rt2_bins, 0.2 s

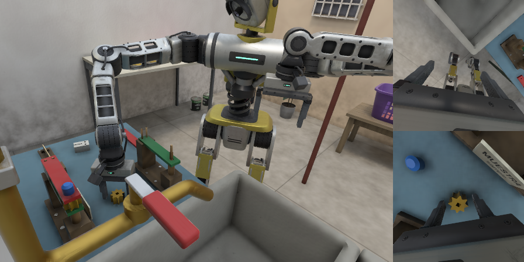R 476 -305 21, 0 0 -100, 27 -96 0, 64. L 294 121 278, 0 0 -100, 0 -100 0, 110. Base. Camera 942 42 568, -85 -20 -49, -26 96 6

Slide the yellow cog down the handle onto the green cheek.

0 128 128 128 128 128 127 107 128 128 128 128 128 128 0 128 128 128
